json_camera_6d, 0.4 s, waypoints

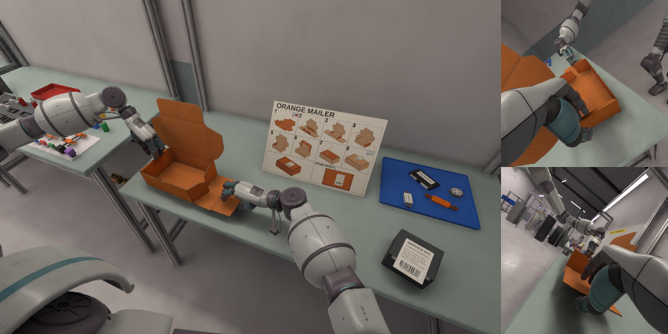R -68 130 900, -51 36 78, -71 -69 -14, 40, tips 21 28 153, 30 88 155, 5 89 154. L -418 -58 1033, 5 70 71, -87 -31 37, 28, tips 21 -34 153, 30 -85 155, 6 -79 153. Base. Camera 772, -3 -71 -71
{"right": {"position": [-0.068, 0.130, 0.900], "rotation": [-0.486, 0.629, -0.607, -0.710, -0.689, -0.145], "gripper": 0.040, "thumb": [0.021, 0.028, 0.153], "index": [0.030, 0.088, 0.155], "middle": [0.005, 0.089, 0.154]}, "left": {"position": [-0.418, -0.058, 1.033], "rotation": [-0.484, 0.638, -0.599, -0.874, -0.312, 0.373], "gripper": 0.028, "thumb": [0.021, -0.034, 0.153], "index": [0.030, -0.085, 0.155], "middle": [0.006, -0.079, 0.153]}, "base": [0.000, 0.000, 0.000]}

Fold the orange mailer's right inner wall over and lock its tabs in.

{"right": {"position": [-0.081, 0.107, 0.893], "rotation": [-0.487, 0.628, -0.607, -0.709, -0.690, -0.144], "gripper": 0.041, "thumb": [0.021, 0.028, 0.153], "index": [0.030, 0.087, 0.155], "middle": [0.005, 0.089, 0.155]}, "left": {"position": [-0.413, -0.045, 1.043], "rotation": [-0.484, 0.628, -0.610, -0.874, -0.319, 0.365], "gripper": 0.035, "thumb": [0.021, -0.034, 0.153], "index": [0.030, -0.083, 0.155], "middle": [0.005, -0.096, 0.160]}, "base": [0.000, 0.000, 0.000]}
